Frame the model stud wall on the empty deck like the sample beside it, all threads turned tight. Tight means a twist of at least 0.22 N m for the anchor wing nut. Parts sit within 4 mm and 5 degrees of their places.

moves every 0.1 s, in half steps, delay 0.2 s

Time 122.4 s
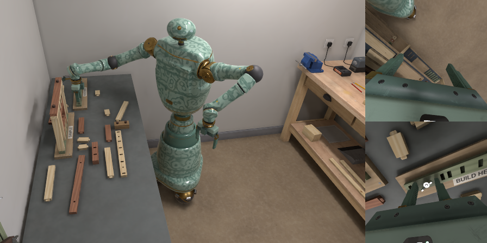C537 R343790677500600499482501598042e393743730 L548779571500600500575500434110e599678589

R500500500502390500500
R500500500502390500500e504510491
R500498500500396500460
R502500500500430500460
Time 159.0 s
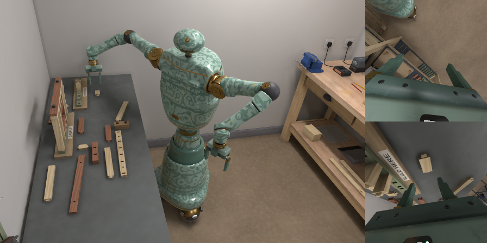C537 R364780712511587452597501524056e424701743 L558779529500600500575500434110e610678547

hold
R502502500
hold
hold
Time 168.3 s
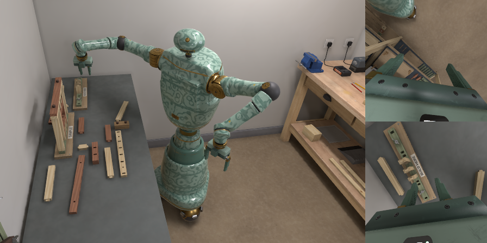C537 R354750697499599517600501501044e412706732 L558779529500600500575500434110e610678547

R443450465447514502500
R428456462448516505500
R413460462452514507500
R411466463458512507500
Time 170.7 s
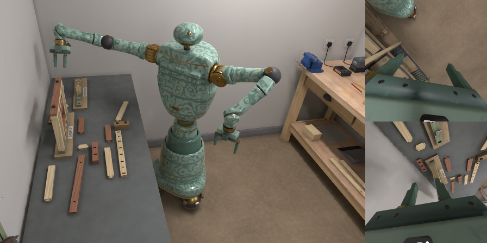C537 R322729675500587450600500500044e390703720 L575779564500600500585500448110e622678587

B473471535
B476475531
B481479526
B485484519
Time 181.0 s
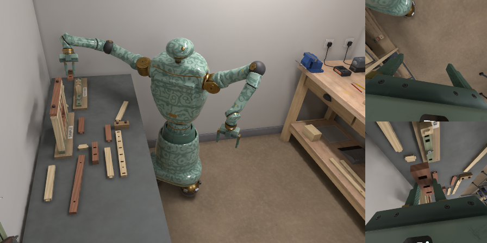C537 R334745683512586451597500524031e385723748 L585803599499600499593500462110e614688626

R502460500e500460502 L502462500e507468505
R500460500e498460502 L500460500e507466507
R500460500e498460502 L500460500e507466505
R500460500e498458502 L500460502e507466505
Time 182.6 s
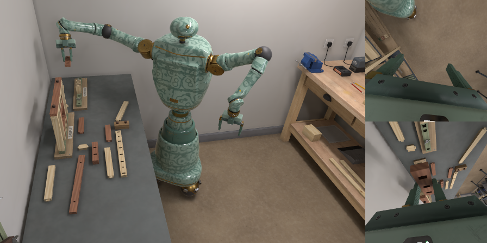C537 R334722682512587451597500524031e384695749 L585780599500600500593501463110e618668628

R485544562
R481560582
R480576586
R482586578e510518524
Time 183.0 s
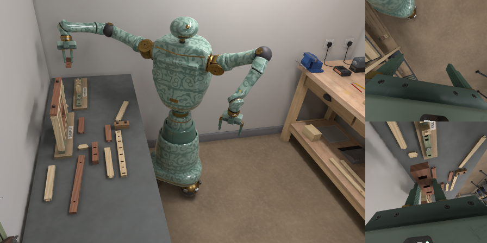C537 R332730691512586451597500524031e387694753 L585780599499600500593501463110e618668628

R488598557502502498500e505526515
R494604535e499526506
R497598518e498530502
R499584508e494528497
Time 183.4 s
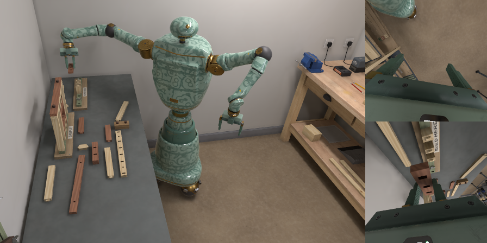C537 R328750706512586451597499523031e389697759 L585780599499600500593501463110e618668628

R499562504
R502542502
R502524500
R502512500
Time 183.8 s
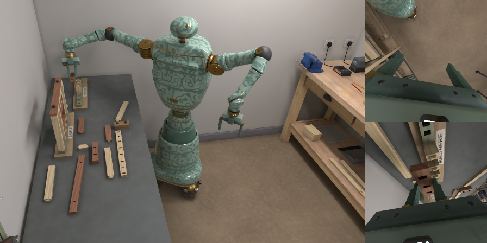C537 R328766707512587451597499523031e388702758 L585780599499600500593501463110e618668628

R500504500
R500502500
hold
hold
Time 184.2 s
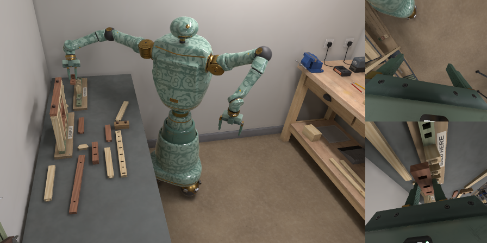C537 R328769707512587452597500523031e388703757 L585780599499600500593501463110e618668628

hold
R506500501
R514502503
R519504506
R521504506498498500500
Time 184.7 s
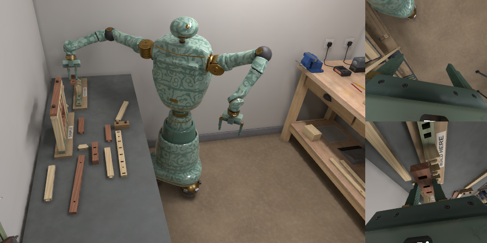C537 R329769707512587452597500523031e388703758 L585780599500600500593501463110e618668628

R522504504
R518504503e513500517
R516504503e513508517
R511506504e510506512
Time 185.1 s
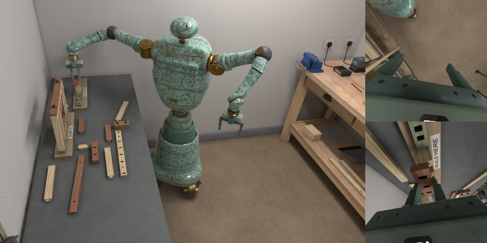C537 R333770708512586451597500524031e391702761 L585780599500600500593501463110e618668628

R508506501500500500500e505506507
R502506500
R500508500
R500512500
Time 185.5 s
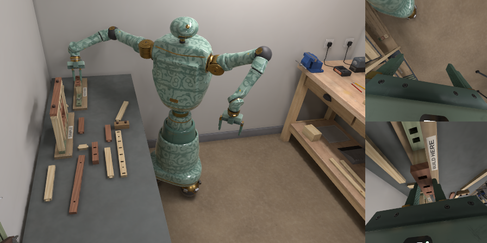C537 R335772708512586451597500524031e392703764 L585780599500600500593501463110e618668628

R500514500
R500512500
R500508500
hold
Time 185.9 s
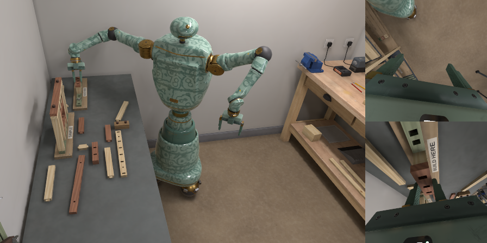C537 R335774709512586451597500524031e392704763 L585780599500600500593501463110e618668628

hold
hold
R500500500500500500500
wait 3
R500500500500500500513
hold
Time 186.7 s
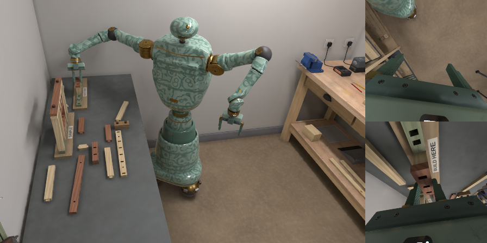C537 R335775708512586451597500524031e392704763 L585780599499600500593501463110e618668628

hold
hold
R500496502
R502492502
R502480500
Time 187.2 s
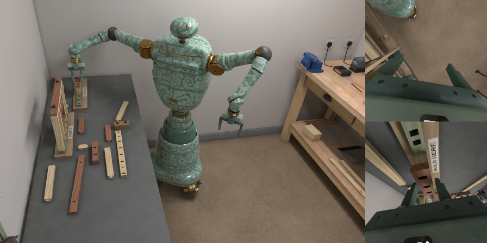C537 R335775708512586451597500524044e392704763 L585780599500600500593501463110e618668628

R503462496
R507454483500500500512
R514462456
R521480429
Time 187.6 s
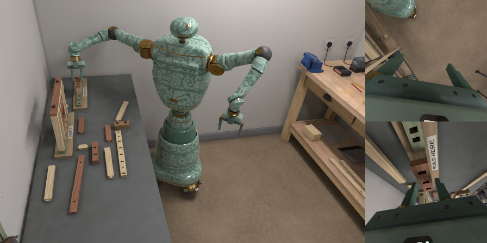C537 R335770708512586451597500524044e393703764 L585780599500600500593501463110e618668628

R528500403
R532514390
R535522384
R535526386500500500500
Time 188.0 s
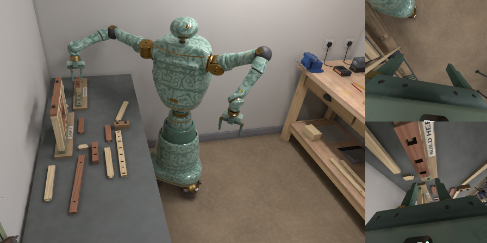C537 R339766694512586451597500524044e391702762 L585780599500600500593500463110e618668628

R535528386
R535528388
R535528388
R534530390
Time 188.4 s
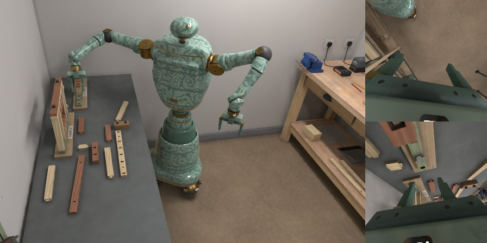C537 R347771669512586451597500524056e384705751 L585780599500600500593500463110e618668628

R532530394
R528526403
R523520421
R517514442
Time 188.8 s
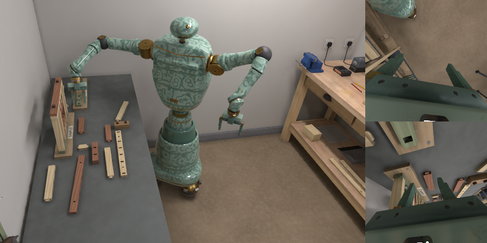C537 R354778645513586451597500524056e378711735 L585780599500600500593500463110e618668628

R511508463
R506504479
R504502489
R503502494
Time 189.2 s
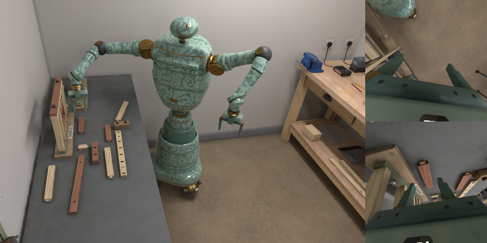C537 R358781631512586451597500524056e376716724 L585780599500600500593501463110e618668628

hold
R500500500
hold
hold
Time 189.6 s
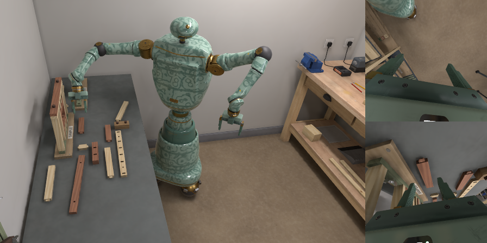C537 R359782629512586451597500524056e376716722 L585780599500600500593501463110e618668628

R500514500
R502530500e498502487
R502548500
R500552500500500502500
R500548502
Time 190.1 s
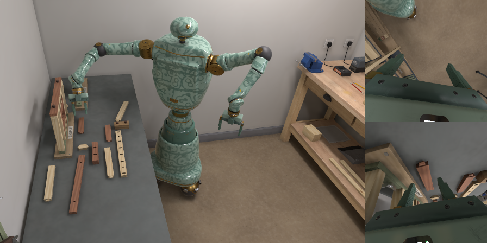C537 R359786629512586451597500524056e376717721 L585780599499600500593501463110e618668628

R500534500
R500520500
R500508502
hold
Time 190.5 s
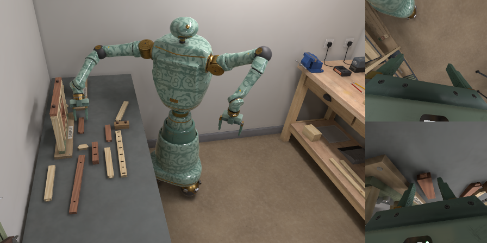C537 R359796629512586451597500524056e376720719 L585780599499600500593501463110e618668628

R500500500
R500500500500500500460
R502500500500500500460
R502500500500500500460
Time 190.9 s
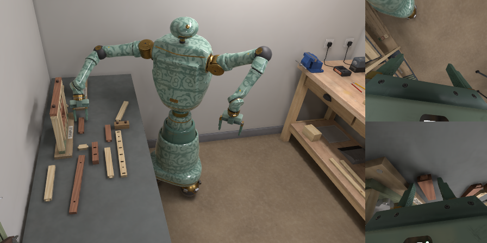C537 R359797629512586451597501524056e376720718 L585780599500600500593501463110e618668628

R500498500500500500490
R500498500500500500490
R500500500500500500490
hold
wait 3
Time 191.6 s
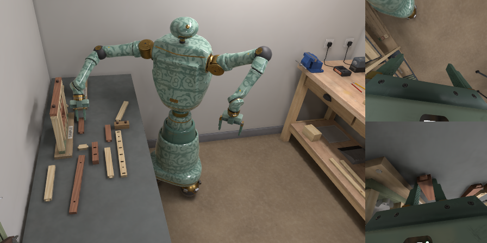C537 R359797629512586451597501524031e377720718 L585780599499600500593501463110e618668628

R500492502
R502484502
R503468505
R508456514502500500500
R518448538512498502500
R527444562523494506500
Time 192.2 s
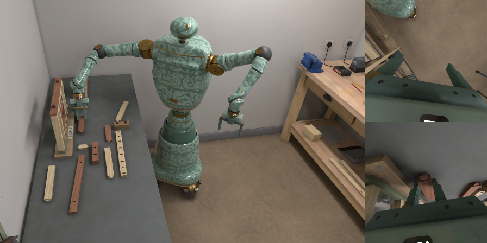C537 R359793629512587451597501524031e376719720 L585780599500600500593501463110e618668628

R530440581533492508500
R526436592543490512500
R507434595548488515500
R487432593552488516500
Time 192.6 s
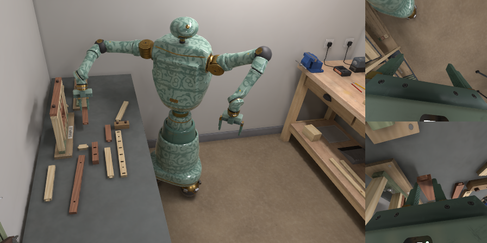C537 R364781641509593465596501527031e377713729 L585780599500600500593501463110e618668628

R471432590554488518500
R460432584555488520500
R453434579555488520500
R450436572551490521500
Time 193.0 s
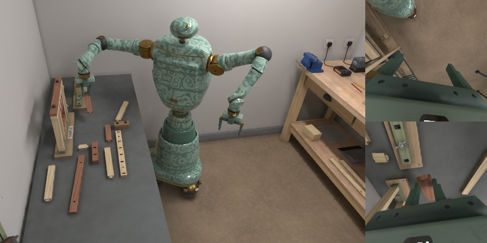C537 R362767661499600501593501536031e377709732 L585780599500600500593501463110e618668628

R457450555540492517500
R469466537528494513500
R475474528523494510500
R475474524521494510500
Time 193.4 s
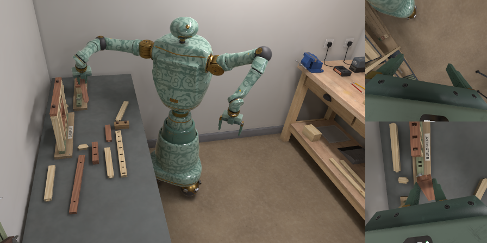C537 R353754676483593534591501542031e377708729 L585780599500600500593501463110e618668628

R475474524519494509500
R469472527521494510500
R462468530522494512500
R458466531524494515500
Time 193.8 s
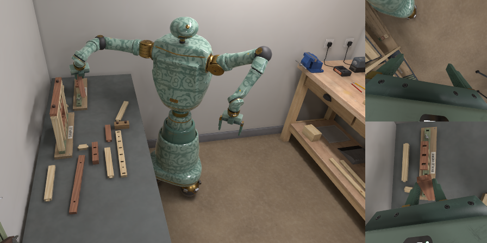C537 R347749682475585547589501546031e376706727 L585780599500600500593501463110e618668628

R453464532526494515500
R434454537531494518500
R414446539535492521500
R404444535531492520500
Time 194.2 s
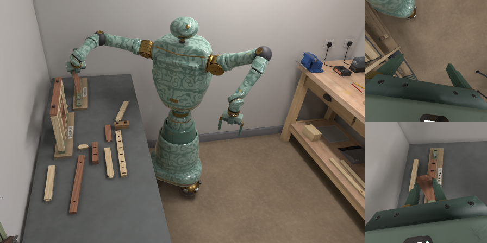C537 R338741689465572560587501550031e377698726 L585780599500600500593501463110e618668628

R405450531525492517500
R424462525516494511500
R450476517
R474488509 L502500500
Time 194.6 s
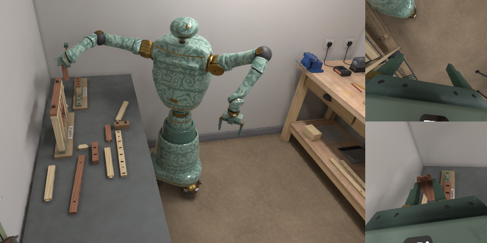C537 R319730696454552571584500554031e376697722 L585780599499600500593501463110e618668628

R491496503
hold
hold
hold
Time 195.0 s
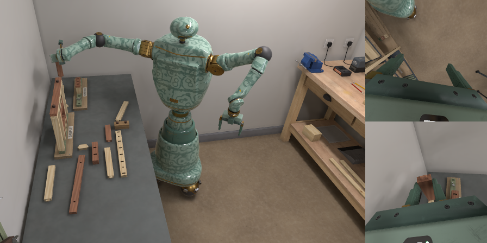C537 R312727698452549572583500555031e376699721 L585780599499600500593501463110e618668628

hold
B501501498
B505505492
B510510483
B516515473
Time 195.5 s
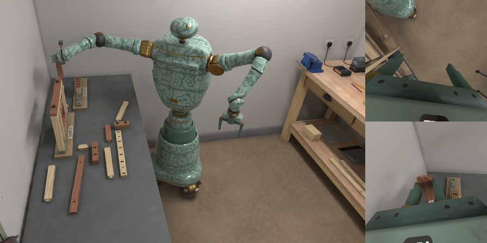C537 R312727699452549572583500555031e376699721 L585780598500600500593500462110e618668628

B521520465
B524523459
B527525454
B528527452
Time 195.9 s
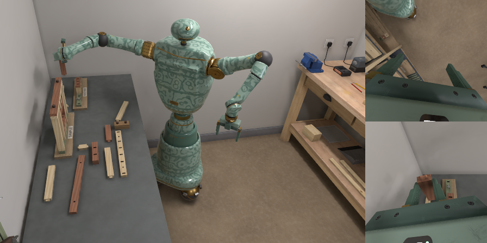C537 R316727707458549576588500548031e381699723 L579780583500600500589500454110e615668612

B528527452
B527526455
B525523459
B521520465
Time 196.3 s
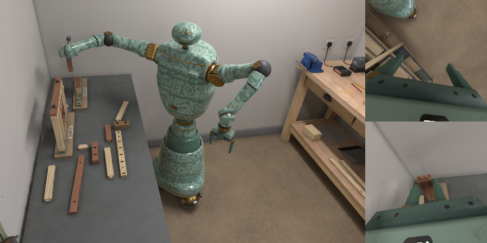C537 R323727720470549582594500535031e390699727 L566780559500600500582501442110e606668584

B516515473
B510510482
B505505491
hold
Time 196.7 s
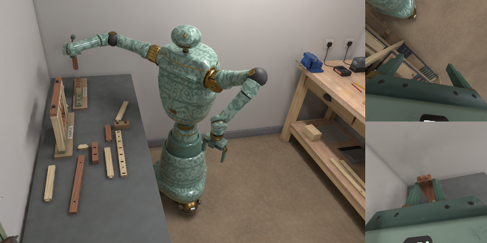C537 R329727728478549584597500525031e397699728 L555780544500600501576501435110e597668563

hold
hold
hold
R502516502
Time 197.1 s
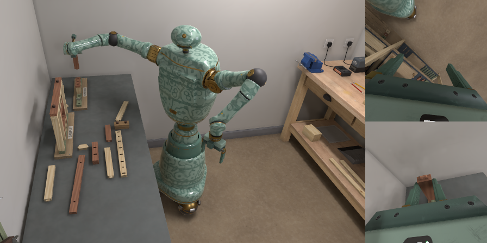C537 R330727729479549584597500524031e398699728 L554780543500600500575501434110e595668560

R502540502
R501566504
R501584504
R501582504
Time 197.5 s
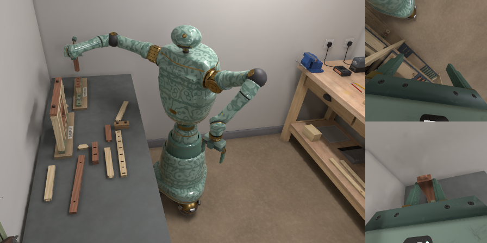C537 R330733729479549584597500524031e398700729 L554780543500600500575501434110e595668560

R500568502498502500500
R500552500
R502536500
R502522500
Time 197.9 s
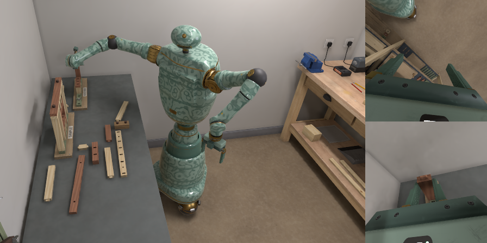C537 R330750730480549585597500523031e397705727 L554780543500600500575501434110e595668560

R502510502
R500504500
hold
hold
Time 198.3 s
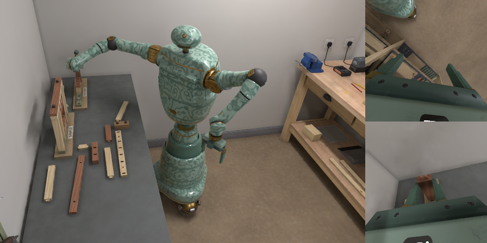C537 R330754730480550584597500523031e397706726 L554780543500600500575501434110e595668560

hold
R503500496
R503502492500498502500
R504504489
R504504487
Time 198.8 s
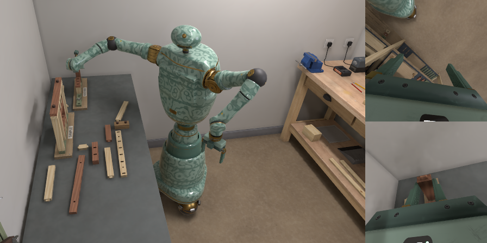C537 R330755729479550584597500524031e396706725 L554780543500600500575501434110e595668560

R503504486
R502504488
R501506494500498500500
R502506498
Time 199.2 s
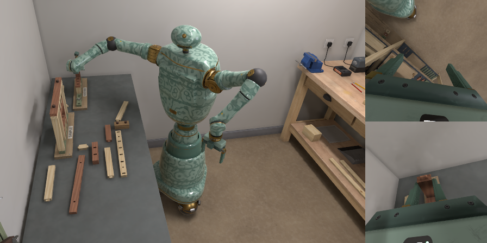C537 R331756726478550584597501524031e396706724 L554780543500600500575501434110e595668560

R502508500
R500512500
R500514500
R500512500
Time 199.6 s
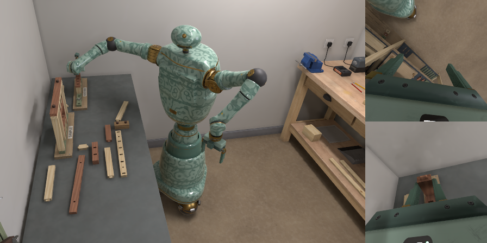C537 R331757725478550584597501525031e396706724 L554780543500600500575501434110e595668560

R500506502
hold
hold
R502502500502500502513
hold
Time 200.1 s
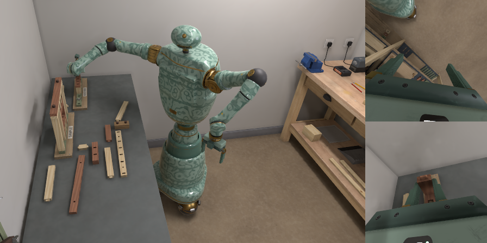C537 R331759725478550584597501525031e395707723 L554780543500600500575501434110e595668560

R500500502500500500500
hold
R500494500
R500488500
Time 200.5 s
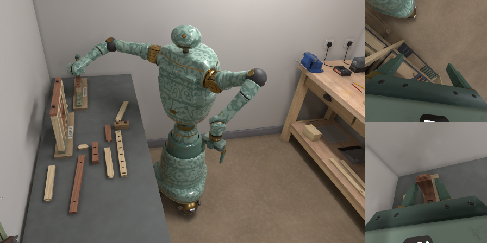C537 R331760725477549584597501525044e396707723 L554780543500600500575501434110e595668560

R502476500
R502462500
R508450489492500499495
R517440473479500494500
